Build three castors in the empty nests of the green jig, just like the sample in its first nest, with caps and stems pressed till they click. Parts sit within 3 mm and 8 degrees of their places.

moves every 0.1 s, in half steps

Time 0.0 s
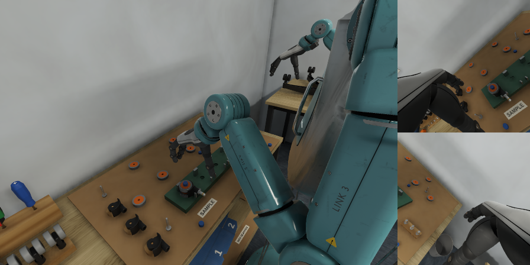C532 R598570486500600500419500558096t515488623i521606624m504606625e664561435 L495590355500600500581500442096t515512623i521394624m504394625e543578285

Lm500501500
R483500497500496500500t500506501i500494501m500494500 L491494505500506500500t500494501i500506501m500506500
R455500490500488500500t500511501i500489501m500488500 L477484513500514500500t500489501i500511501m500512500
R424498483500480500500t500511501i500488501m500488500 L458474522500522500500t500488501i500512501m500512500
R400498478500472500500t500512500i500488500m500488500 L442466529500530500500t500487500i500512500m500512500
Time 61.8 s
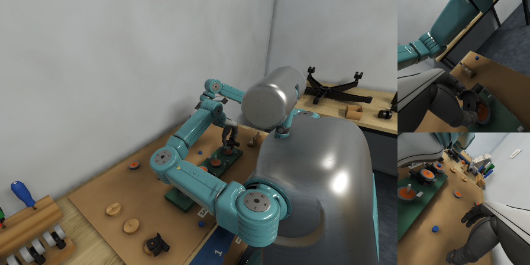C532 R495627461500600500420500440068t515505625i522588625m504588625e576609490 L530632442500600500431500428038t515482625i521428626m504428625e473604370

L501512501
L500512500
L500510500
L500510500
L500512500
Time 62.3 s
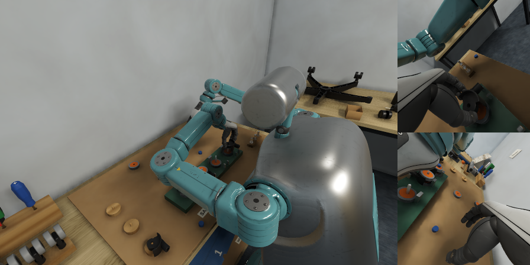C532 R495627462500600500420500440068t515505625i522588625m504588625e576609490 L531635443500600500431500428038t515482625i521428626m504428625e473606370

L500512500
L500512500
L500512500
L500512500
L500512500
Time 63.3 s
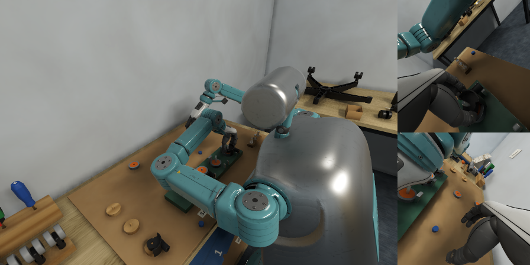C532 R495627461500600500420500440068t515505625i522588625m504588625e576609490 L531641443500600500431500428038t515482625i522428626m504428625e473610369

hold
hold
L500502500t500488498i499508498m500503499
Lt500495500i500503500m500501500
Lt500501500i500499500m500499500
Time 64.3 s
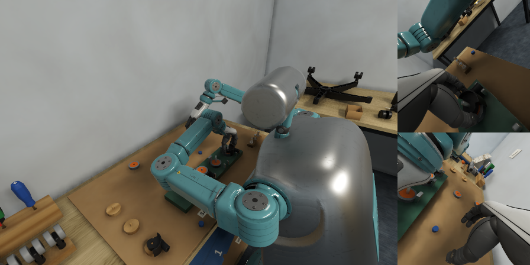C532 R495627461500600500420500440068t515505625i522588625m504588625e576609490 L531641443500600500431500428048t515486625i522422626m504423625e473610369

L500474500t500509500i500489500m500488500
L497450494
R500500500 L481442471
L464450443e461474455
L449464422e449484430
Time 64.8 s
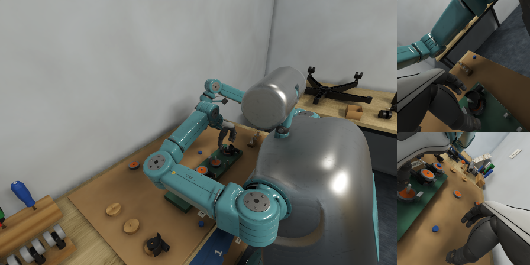C532 R495627462500600500420500440068t515505625i522588625m504588625e576610490 L525630434500600500431500428066t515494625i522413626m504413625e469605365

R497500497 L443476411
R484506480500504500500 L440486406
R468516459500506500500 L439490404
R451522439500508500500 L437494406t500499500
R442526426500510500500 L440496406
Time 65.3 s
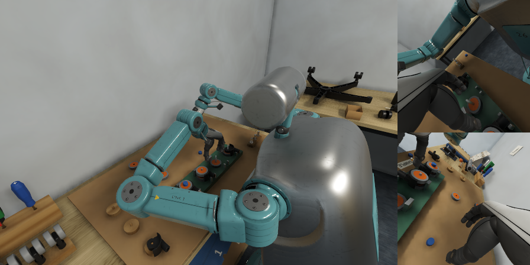C532 R487630452500600500417500444068t515505625i522588625m504588625e570611487 L510626410500600501431501427066t515494625i522413626m504413625e457606341

R435528418500512500500 L439498404
R435528418500512500500e435502462 L439498404e489504385
R435528418500512500500e437500458 L437500406
R435528418501512501500e437502452 L439502404
R435530418501512501500e436506445 L439504404
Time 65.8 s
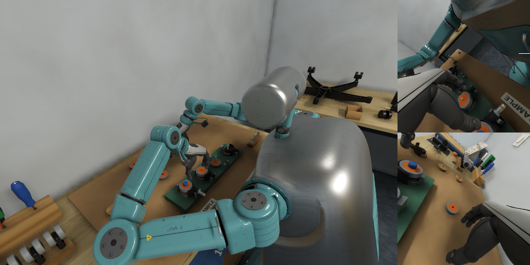C532 R470638430500600500412500453068t515505625i522588625m504588625e552612476 L494626385500600501431501428066t515494625i522413626m504413625e455608311

R435528418499512501500e437504441 L440506406
R438526421499512501500 L439508407
R443526427501512501500 L439510407
R456520443501508501500 L440512406
R468514459500506503500 L441514407
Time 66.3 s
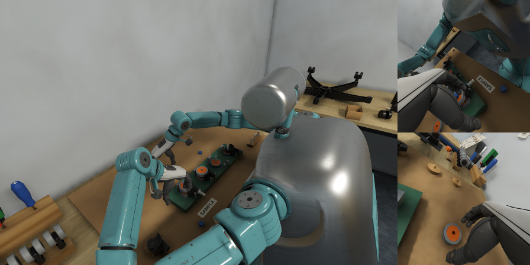C532 R456644412500600500408500462068t515505625i522588625m504588625e538612460 L478628360500600501431501428066t515494625i522413626m504413625e465607282

R482508478 L441516407
R495504491500502500500 L440520408
R500500500 L444528413
L451536423
L463540445499498501500
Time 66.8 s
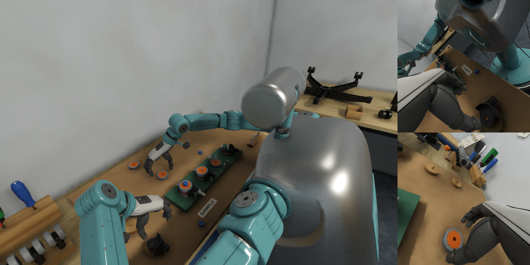C532 R454645410500600500407500463068t515505625i522588625m504588625e536613457 L463636337501600500431501427066t515494625i522413626m504413625e480600264

L476538465
L489524483
hold
hold
hold
hold
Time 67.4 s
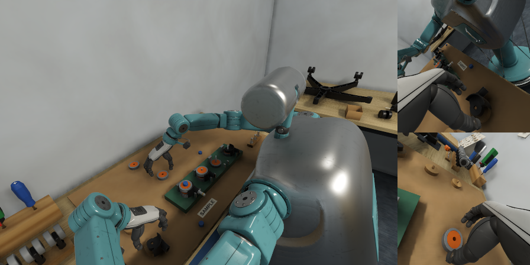C532 R454645410500600500407500463068t515505625i522588625m504588625e536613457 L461640334500600500432500427066t515494625i522413626m504413625e483598262

R501514501t500502500i500497500m500497500
R503528500500498500500t500504500i500495500m500495500
R501530499m500495500
R499520499t500504500i500495500m500495500
R500510500t500504500i500495500m500495500
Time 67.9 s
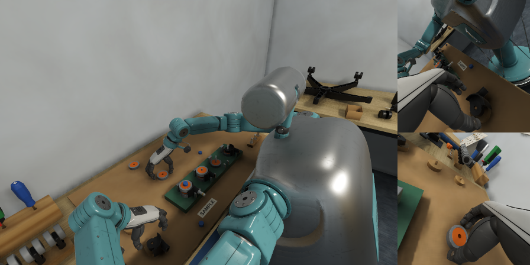C532 R455650410500600500407500462057t515509625i522582625m504582625e537616458 L461640334500600500432500427066t515494625i522413626m504413625e482598262

Rt500504500i500495500m500495500
Rt500504500i500495500m500495500
Rt500504500i500495500m500495500
Rt500504500i500495500m500495500
Rt500504500i500495500m500495500
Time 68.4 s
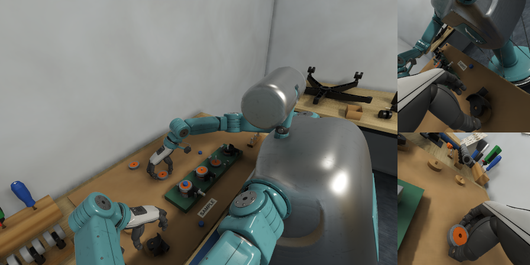C532 R455650410500600500407500462046t515514625i522575626m504574625e537616458 L461640334500600500432500427066t515494625i522413626m504413625e482598262

Rt500499500i499500500m500495500
R500496500t500502500i499498500m501500500
R506478503500494500500t500507499i500496499m500500499
R517456506500484500500t501512499i500493499m500499499
R540442517500474500500t501512498m500497499
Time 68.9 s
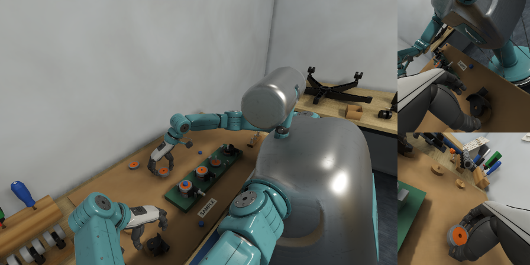C532 R457644411500600500411500455044t515515625i521574626m504574625e537614459 L461640334500600500432500427066t515494625i522413626m504413625e482598262

R565440527500468500500t501512498i500492498m500496499
R582448536500466500500e546486561
R590460539499464499500t501511499e553492563
R596470539499462499500i499492499e556500557
R596476539499462499500e559504552
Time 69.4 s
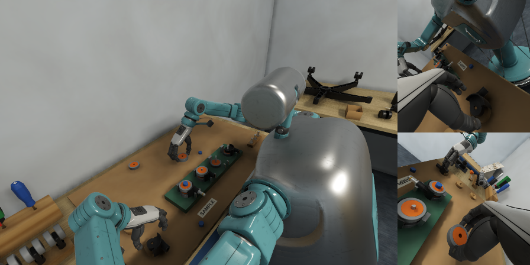C532 R480633420499600500429499429044t515515624i521574625m504573625e549612474 L461640334500600500432500427066t515494625i522413626m504413625e482598262

R597480541500462497500
R600486541500462497500
R600490541500462497500
R599492542499464499500
R599496542499464499500
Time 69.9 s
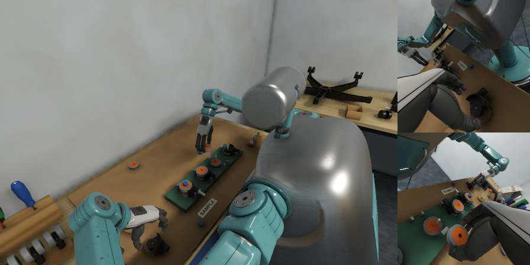C532 R505630431499600500456499410044t515515624i521574625m504573625e566614485 L461640334500600500432500427066t515494625i522413626m504413625e483598262

R600498541500464497500
R596500539500464497500
R588502536500466497500
R571506530500472497500
R550510522501480499500e541500509
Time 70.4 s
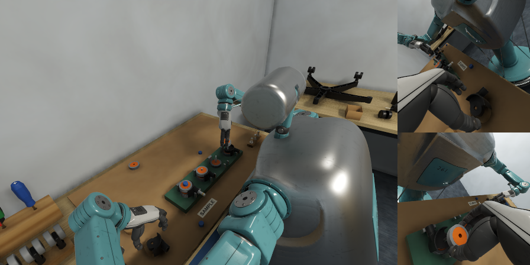C532 R527630440500600500484500401044t515515624i521574625m504573625e583616491 L461640334500600500432500427066t515494625i522413626m504413625e483598262

R526508511e524498505
Re507498502
hold
R500500500499500499500
R500500500
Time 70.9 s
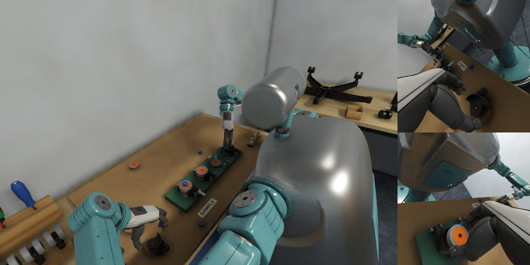C532 R529631441500600500486500401044t515515624i521574625m504573625e586616491 L461640334500600500432500427066t515494625i522413626m504413625e482598262

hold
R499500499
R499502496
R499504496
R499508499
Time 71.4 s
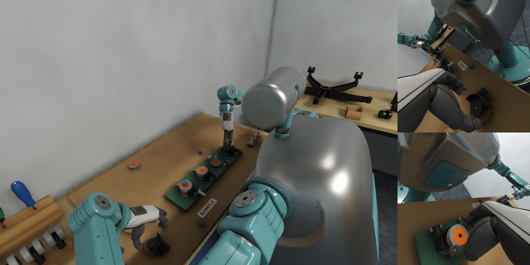C532 R529631440500600500486500401044t515515624i521574625m504573625e585616491 L461640334500600500432500427066t515494625i522413626m504413625e482598262

R500512500
R501512501
R501512501
R500512500
R500512500
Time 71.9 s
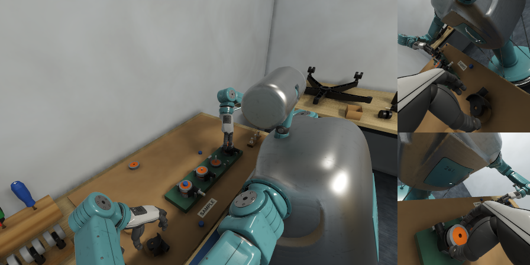C532 R529635440500600500486500401044t515515624i521574625m504573625e586618491 L461640334500600500432500427066t515494625i522413626m504413625e482598262

R500512500
R500512500
R500512500
R500508500
R500504500
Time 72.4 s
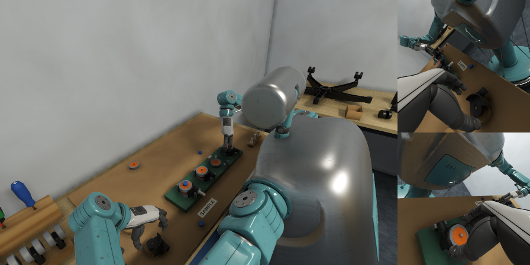C532 R529637441500600500486500401044t515515624i521574625m504573625e587619491 L461640334500600500432500427066t515494625i522413626m504413625e482598262

hold
hold
hold
R500500500t500506500i500496500m500498500 L501520501500502500500t500497500i500503500m500505500
Rt500501500i500499500m500499500 L503538503
R500502500t500499500i500501500m500501500 L504540502500502500500i500504500m500505500
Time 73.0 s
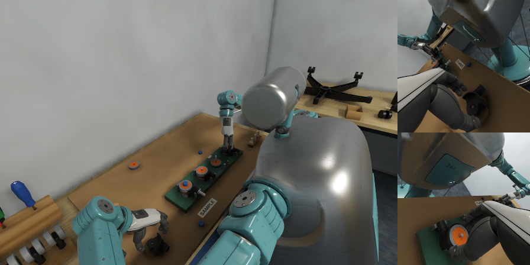C532 R529638441500600500486500401045t515514625i521574626m504573625e587620491 L462645335500600500431500428060t515491625i522415626m504417625e482598262

Rt500499500i500502500m500502500 L503526500t500497500i500504500m500505500
R500500500t500498500i500502500m500503500 L500512500i500504500m500505500
Rt500497500i500503500m500503500 Lt500497500i500504500m500505500
Rt500494500i500508500m500509500 Lt500497500i500505500m500505500
R500496500t500497500 Lt500496500i500505500m500505500
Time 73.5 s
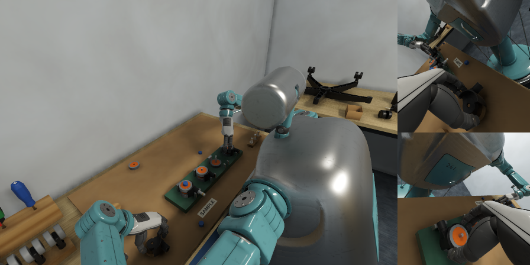C532 R529638441500600500486500401057t515509625i521581626m504581625e587620491 L462647334500600500431500428049t515488625i521422626m504425625e482598262

R500478500 Lt500496500i500505500m500505500
R504460502500502500500 Lt500496500i500506500m500505500
R532458511500512500500 Lt500495500i500506500m500505500
R563468524500524500500 Lt500495500i500502500m500500499
R584480532500530500500 Lt500499499i500503499m500501499
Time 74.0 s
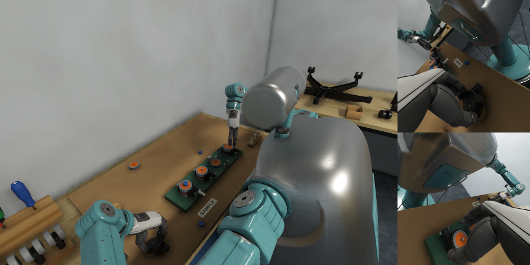C532 R538629444500600500475500403060t515509625i521584626m504584625e595615493 L462647335500600500431500428041t515483625i522427626m504428625e482598262

R592492535500534500500 L500498500t500494499i499506499m500503499
R598500535500534500500 L500482500t501490498i499509498m500505499
R598506535501534499500 L503462503t501486498i499511498m500506499
R595510535501532499500 L511442517
R592516535500532497500e658380397 L523430536t501486498
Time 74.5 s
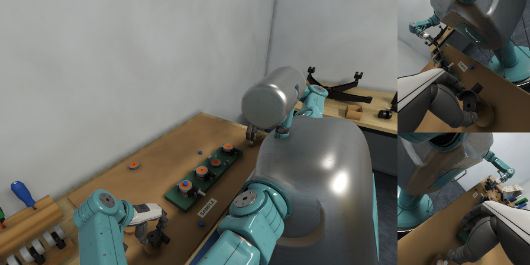C532 R563630453500600501447500415060t515509625i521584626m504584625e638598484 L463638337500600500431500428038t515483624i521428626m504430625e482598262

R593522536500534500500e631402376 L536436559
R591530536500536500500 L548448578e448526550
R582542533500534500500 L553460590
R571550527501530499500 L556470593
R549552517501524499500 L557478597
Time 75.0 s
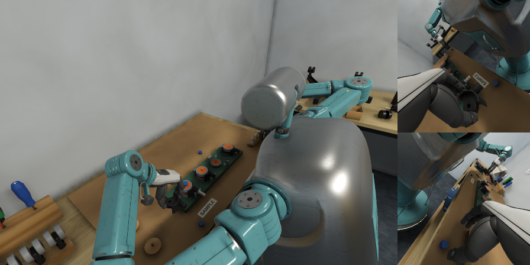C532 R584641461499600500424500435060t515509625i521584626m504584625e664580454 L476626359500600499431499428038t515483624i521428626m503430625e468605277

R525546509501518499500 L557482597
R508528503499510499500 L557486597
R503510500 L558490596e462502606
L558494596e470496606
L560496597e479494610
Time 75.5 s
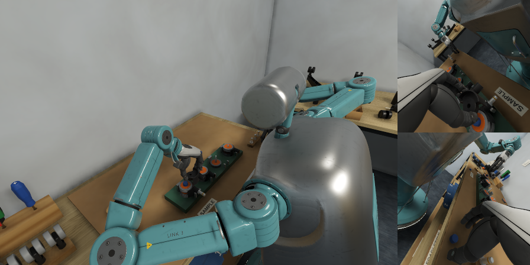C532 R586646462500600500420500440060t515509625i521584626m504584625e665579450 L492623384500600499431499428038t515483624i521428626m503430625e456607306

L558500599
L557502597
L557506597
L557512597
L556518593
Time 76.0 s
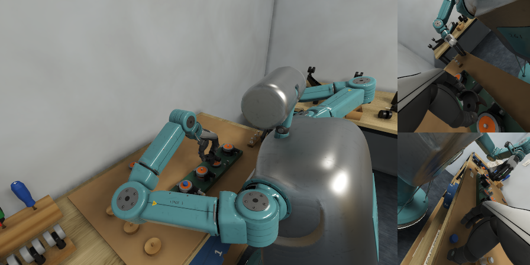C532 R586646462500600500420500439060t515509625i521584626m504584625e665579451 L507625410500600499431499428038t515483624i521428626m503430625e456606336

L550522587t500486498m501504499e522498583
L537528567
L524532543
L511524520
hold
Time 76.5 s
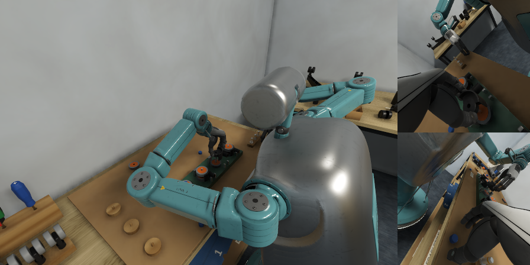C532 R586646462500600500420500439060t515509625i521584626m504584625e665579450 L515631423500600500431500428038t515483624i521428626m504430625e461607351

hold
hold
hold
Rt500503500i500499500m500498500
Rt500509500i500493500m500492500 L501502501
Rt500512500i500489500m500489500
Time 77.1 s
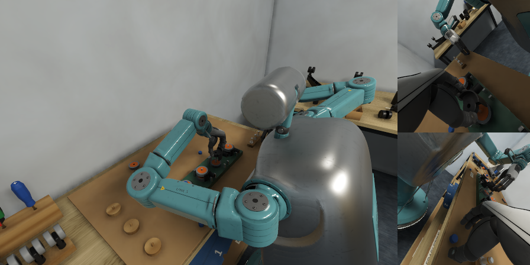C532 R586646462500600500420500439051t515514625i521580626m504579625e665579450 L515631423500600500431500428038t515483624i521428626m504430625e461607350

Rt500501500i500500499m501500500 L503506503
Rt500499500i500498500m500499500 L500510503
Rt500503500i500496500m500496500 L500512503
Rt500504500i500495500m500495500 L500512500
Rt500505500i500496500m500496500 L500512500
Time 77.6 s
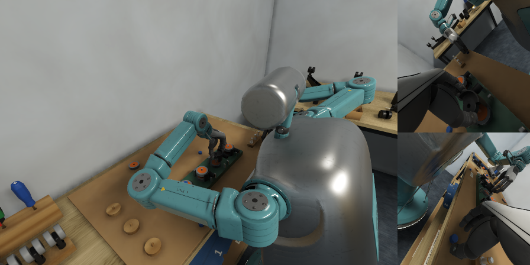C532 R586646462500600500420500439040t515519625i521574625m504573625e665579450 L515634423500600500431500428038t515483624i521428626m504430625e461609351

Rt500505499i500496499 L500512500
Rt500501500i500499500 L500512500
Rt500501500 L500510500
L500510500
L500512500
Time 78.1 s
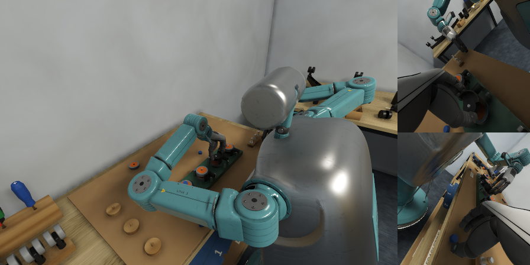C532 R586646462500600500420500439036t515521625i521572625m504572625e665579450 L515637423500600500431500428038t515483624i521428626m504430625e461611350

L500512500
L500512500
L500512500
L500512500
L500512500
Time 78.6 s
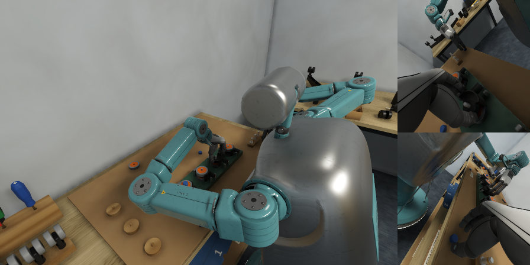C532 R586646462500600500420500439036t515521625i521572625m504572625e665579450 L515640423500600500431500428038t515483624i521428626m504430625e461613350

L500510500
hold
hold
R499516501500502500500t500501500i500499500m500499500 L500500500t501487498i500508498m500504499
R499530501t500505500i500495500m500495500 L500502500t500494499i500504499m500502499
